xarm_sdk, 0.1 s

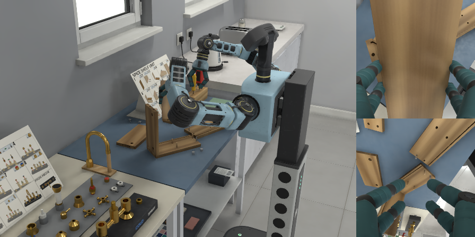R 448 -181 1076, 3 40 -92, -98 -19 -11, 30, tips 19 -22 131, 19 24 131, -19 23 131, -19 -24 131. L 432 127 1116, 32 -35 -88, -83 -55 -9, 89, tips 19 52 132, 19 -53 132, -19 -53 132, -19 52 132. Base. Camera -394 1705 1869, 41 -81 -43, -89 -45 0
right.set_servo_cartesian([447.7, -181.0, 1075.9, -172.9, 22.3, -76.3])
right.set_gripper_position(226)
right.move_thumb(18.7, -22.1, 130.7)
right.move_index(18.6, 23.8, 130.9)
right.move_middle(-18.6, 23.2, 130.7)
right.move_ring(-18.6, -23.9, 130.9)
left.set_servo_cartesian([431.7, 126.6, 1116.5, -174.2, -27.9, -59.5])
left.set_gripper_position(675)
left.move_thumb(19.1, 52.3, 131.7)
left.move_index(18.6, -52.6, 131.5)
left.move_middle(-18.6, -52.7, 131.8)
left.move_ring(-18.6, 52.4, 131.7)
base.move(0.0, 0.0, 0.0)

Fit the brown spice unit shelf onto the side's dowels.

right.set_servo_cartesian([438.2, -156.3, 1076.1, -162.7, 15.2, -57.5])
right.set_gripper_position(243)
right.move_thumb(18.7, -23.6, 131.1)
right.move_index(18.6, 24.5, 131.5)
right.move_middle(-18.6, 24.5, 131.3)
right.move_ring(-18.6, -24.2, 131.4)
left.set_servo_cartesian([430.8, 74.1, 1085.3, -172.1, -35.0, -77.7])
left.set_gripper_position(563)
left.move_thumb(19.0, 18.4, 129.6)
left.move_index(18.6, 1.3, 121.3)
left.move_middle(-18.6, 1.0, 121.8)
left.move_ring(-18.6, 0.2, 122.6)
base.move(0.0, 0.1, 0.0)
